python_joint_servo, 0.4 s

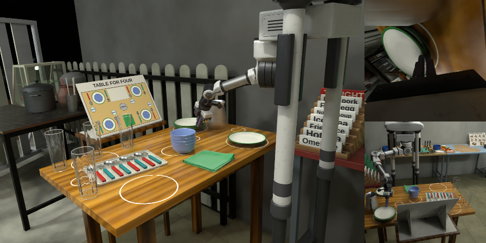R joints 71 89 -110 96 -118 49 143, 821 -239 783, 49 -12 -86, -84 21 -51, 6. Torso joints 634. Base. Camera -231 838 1216, 71 -65 -27, -68 -73 -5
arm.servo_j([1.232, 1.556, -1.913, 1.670, -2.057, 0.853, 2.490])
arm.gripper.move(0.006)
torso.move(0.634)
base.move(0.000, 0.000, 0.000)

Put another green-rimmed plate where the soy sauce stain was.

arm.servo_j([1.269, 1.556, -1.901, 1.734, -2.177, 0.837, 2.571])
arm.gripper.move(0.000)
